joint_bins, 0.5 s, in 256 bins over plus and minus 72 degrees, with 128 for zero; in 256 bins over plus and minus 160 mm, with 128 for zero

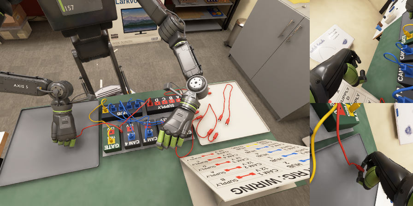R joints 53 44 -85 106 15 -83 64, 477 -247 24, -1 -42 -91, 100 -1 -1, 2, tips 18 33 106, 19 57 108, 7 45 64, -10 42 58, -21 41 52. L joints 63 18 -56 40 118 -43 -88, 704 74 147, 41 -35 -84, -29 82 -49, 13, tips 17 -27 107, 17 -67 108, 6 -43 75, -10 -40 66, -21 -39 60. Torso joints 431. Base. Camera 812 -51 625, -48 29 -82, 46 89 5

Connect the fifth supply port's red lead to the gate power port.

130 133 129 124 132 146 118 1 128 128 128 128 128 128 128 128 128 128 128 128 128 128 128 128 128 128 128 128 128 128 35 128 128 128 128 128 128 128 128 128 128 128 128 128 128 128 128 128 128 128
